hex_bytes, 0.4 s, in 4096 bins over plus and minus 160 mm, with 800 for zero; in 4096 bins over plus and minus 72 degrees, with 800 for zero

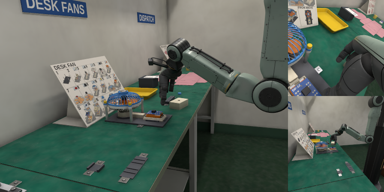R 67 268 981, -17 98 5, 1 -5 100, 52, tips 20 8 149, 20 106 150, 8 52 89, -14 48 79. Base. Camera 1156, -1 25 97, 100 6 0

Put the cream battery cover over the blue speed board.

6A59D87C181F82A65A9098007F18008007EF80080080080F806802804800800800
